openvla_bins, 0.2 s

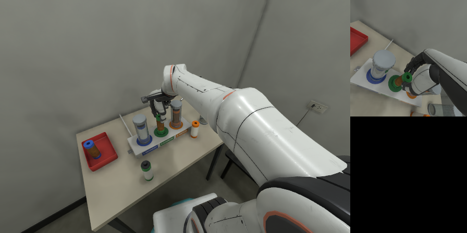R -79 1 678, 0 75 66, -48 -57 66, 35, tips 22 38 177, 34 94 178, 9 95 178, -14 57 94, -30 55 85. Camera 609, 0 -75 -67

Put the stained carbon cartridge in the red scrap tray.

128 128 128 128 128 128 30 130 147 121 126 117 124 127 118 124 128 128 125 129 128 125
